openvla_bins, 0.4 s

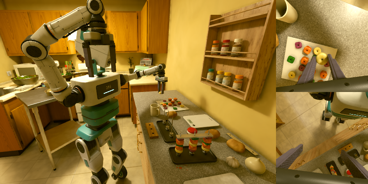R -163 -96 589, 2 94 33, 54 -29 79, 128. L 236 1 1287, 3 94 34, -57 -26 78, 39. Base. Camera 1487, -2 -94 -33

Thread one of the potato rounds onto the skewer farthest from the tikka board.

128 128 128 128 128 128 255 125 122 54 128 143 134 73 128 128 128
